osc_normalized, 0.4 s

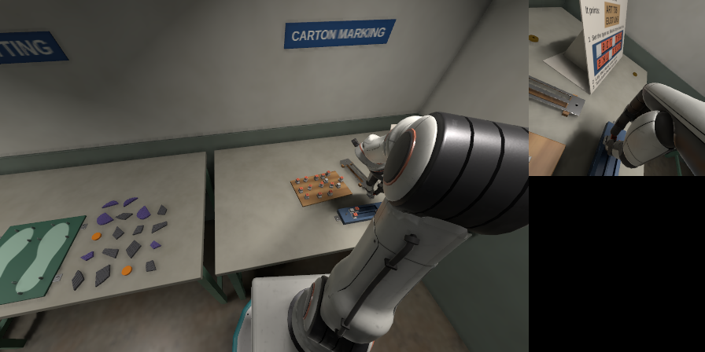R 476 -332 104, 1 0 -100, 8 -100 0, 0, tips 21 50 176, 23 81 178, 9 63 90, -14 59 80, -31 59 73. Base. Camera 20 152 729, 67 -3 -74, -5 -100 0

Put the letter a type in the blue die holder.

[-0.125, -0.156, -0.109, 0.002, -0.004, -0.042, 0.99, 0.000, 0.000, 0.000, 0.000, 0.000, 0.000, 0.000, 0.009, -0.001, 0.003, 0.004, -0.006, 0.000, 0.000, 0.000, 0.000, 0.000, 0.000]
